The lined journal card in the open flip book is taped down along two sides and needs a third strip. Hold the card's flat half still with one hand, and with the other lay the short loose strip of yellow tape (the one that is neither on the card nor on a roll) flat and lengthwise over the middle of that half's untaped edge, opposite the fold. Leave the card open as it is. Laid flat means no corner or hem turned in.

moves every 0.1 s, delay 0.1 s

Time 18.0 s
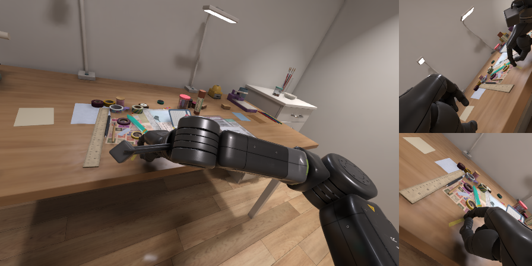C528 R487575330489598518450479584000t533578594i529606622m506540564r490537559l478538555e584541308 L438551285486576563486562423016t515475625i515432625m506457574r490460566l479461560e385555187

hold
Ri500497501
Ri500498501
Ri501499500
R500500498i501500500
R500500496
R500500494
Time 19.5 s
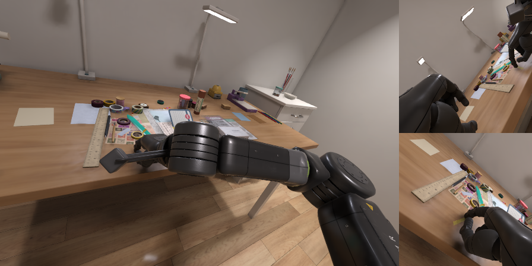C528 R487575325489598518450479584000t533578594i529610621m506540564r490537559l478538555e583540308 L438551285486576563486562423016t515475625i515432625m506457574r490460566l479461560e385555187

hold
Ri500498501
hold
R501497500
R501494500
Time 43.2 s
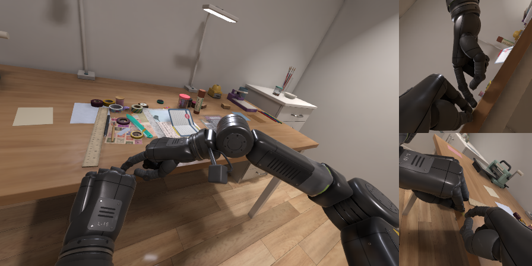C528 R491575317478598502403478510000t533578594i529611621m506540564r490537559l478538555e600549302 L474572309457549576483578440000t512459625i517448626m506455563r490457556l478458551e414572236

Ri500498501 L498498495
L498498495
L497498494
Ri499497502 L497498494
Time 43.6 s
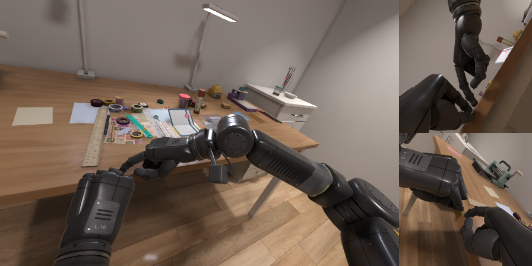C528 R491575317478597502403478510000t533578594i530611621m506540564r490537559l478538555e600549302 L474572308457549576483578440000t512459625i517448626m506455563r490457556l478458551e413572235

Ri498496502 L498498495
hold
hold
Ri497496501
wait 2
Ri497495502
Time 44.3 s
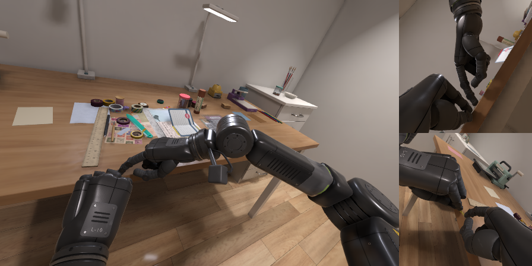C528 R491575317478598502403478509000t533578594i529611621m506540564r490537559l478538555e600549302 L473572307457549576483579440000t512458625i517448626m506455563r490457556l478458551e413572234

L499498497
Ri497494502
hold
Ri497493503
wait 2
L498498496
Ri496493503 L498498495
L498498494
L497498493
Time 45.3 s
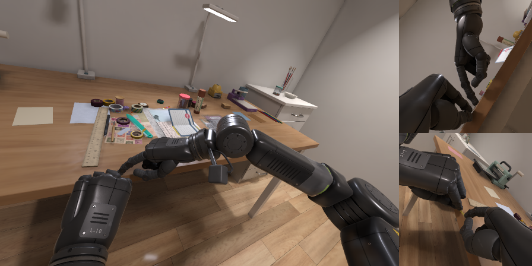C528 R491575317478597502403478509000t533578594i529611621m506540564r490537559l478538555e600549302 L473572306457549576483579440000t512458625i517447626m506455563r490457556l478458551e413572234

Ri497494502 L497498493
L497498494e497497497
Le498497498
Ri496493502
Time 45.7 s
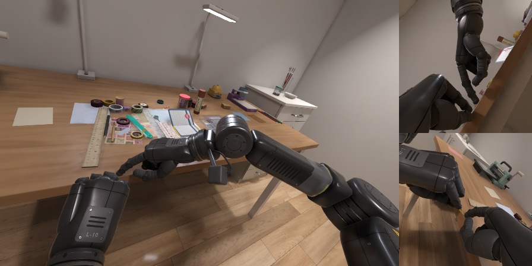C528 R491576317478597502403478509000t533578594i529612621m506540564r490537559l478538555e600549302 L472572306457548576483579441000t512458625i517447626m506455563r490457556l478458551e412572234

Ri496492502 L499499496
Ri496491502
hold
Ri496490503
hold
Ri497490503
hold
Ri497490504 L499498497
L498498495
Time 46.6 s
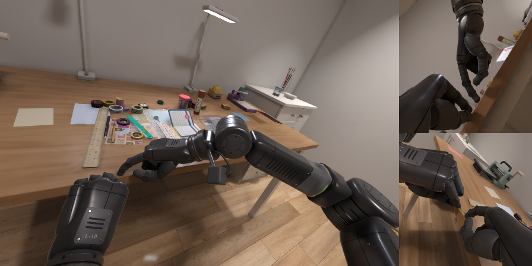C528 R491576317478598502403478509000t533578594i528611621m506540564r490537559l478538555e600549302 L472572305457549576483578440000t512458625i517447626m506455563r490457556l478458551e412572234

Ri497489504 L498498494
Ri497490503 L498498494
Ri497490503 L498498495
L498499495
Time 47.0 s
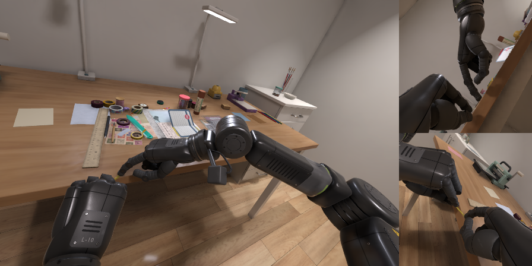C528 R491576317478597502403478509000t533578594i528609621m506540564r490537559l478538555e600549302 L472572304457549576483578440000t512458625i517447626m506455563r490457556l478458551e411572233

hold
L498498496
Ri498491503
hold
hold
hold
Ri498492503
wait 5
Ri497493502 L499498499
L500498501
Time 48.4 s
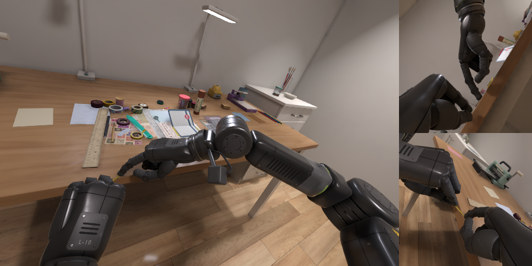C528 R491576317478597502403477509000t533578594i529609622m506540564r490537559l478538555e600549302 L472572303457549576483578440000t512458625i517447626m506455563r490457556l478458551e411572233

L501498502
Ri498493502 L502499503
L502499504
L502499504
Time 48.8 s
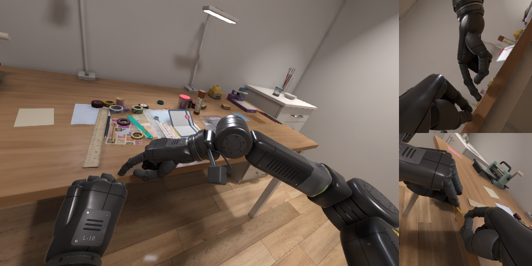C528 R491576317478597502403478509000t533578594i528609622m506540564r490537559l478538555e600549302 L472572305457549576483578440000t511458625i517448626m506455563r490457556l478458551e412572234

L501498502
hold
hold
Ri499493502
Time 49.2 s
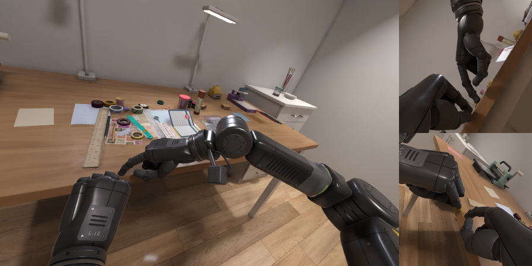C528 R491576318478597502403478509000t533578594i529610621m506540564r490537559l478538555e600549302 L473572306457549576483578440000t511458625i517448626m506455563r490457556l478458551e413572234

hold
hold
Ri498493502 L500499499
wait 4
Ri498492503
hold
hold
Ri498493503 L498499497
L497499495
L497499493
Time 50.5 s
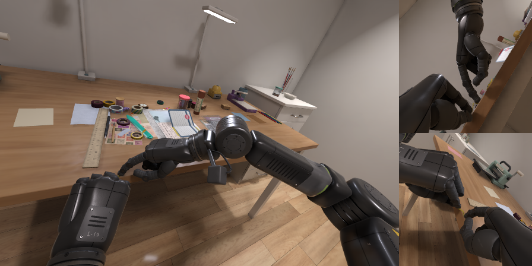C528 R491576318478597502403478509000t533578594i529610622m506540564r490537559l478538555e600549302 L472572305457549576483578440000t511458625i517448626m506455563r490457556l478458551e412573234

L498499493e496498498
L498499495
Ri498494502 L498499496
L498499495
